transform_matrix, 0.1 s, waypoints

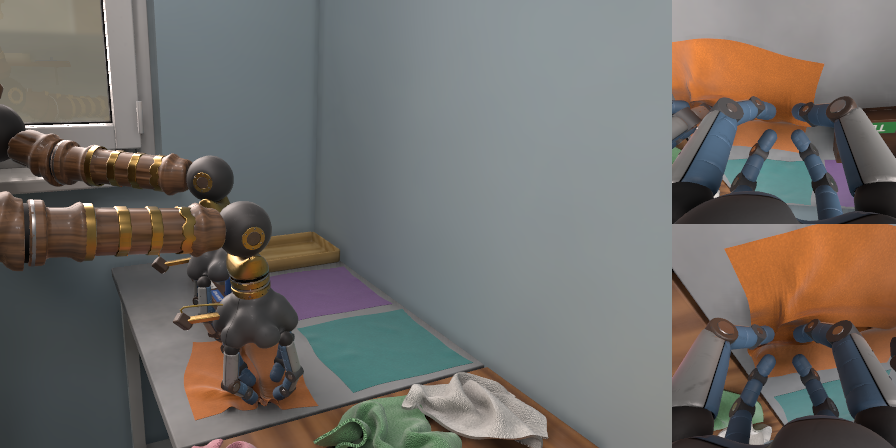R 417 -321 802, 15 4 -99, 95 28 15, 42, tips 0 -31 178, 31 0 179, 0 31 179, -31 0 179. L 453 -163 828, 6 -14 -99, -38 91 -15, 37, tips 0 28 179, 28 0 179, 0 -28 179, -28 0 179. Base. Camera -47 -1023 1341, 63 72 -30, 76 -65 3
right matrix: -0.285 0.947 0.147 0.417 0.958 0.282 0.042 -0.321 -0.002 0.153 -0.988 0.802; gripper: 0.042; thumb: 0.000 -0.031 0.178; index: 0.031 0.000 0.179; middle: 0.000 0.031 0.179; ring: -0.031 0.000 0.179
left matrix: -0.922 -0.383 0.056 0.453 -0.387 0.912 -0.138 -0.163 0.002 -0.149 -0.989 0.828; gripper: 0.037; thumb: 0.000 0.028 0.179; index: 0.028 0.000 0.179; middle: 0.000 -0.028 0.179; ring: -0.028 0.000 0.179
base: 0.000 0.000 0.000

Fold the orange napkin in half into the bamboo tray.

right matrix: -0.291 0.936 0.199 0.420 0.956 0.289 0.043 -0.319 -0.017 0.203 -0.979 0.803; gripper: 0.058; thumb: 0.000 -0.044 0.180; index: 0.036 0.000 0.179; middle: 0.000 0.035 0.179; ring: -0.036 0.000 0.179
left matrix: -0.922 -0.377 0.091 0.448 -0.387 0.904 -0.180 -0.164 -0.014 -0.202 -0.979 0.829; gripper: 0.047; thumb: 0.000 0.034 0.179; index: 0.034 0.000 0.179; middle: 0.000 -0.034 0.179; ring: -0.034 0.000 0.179
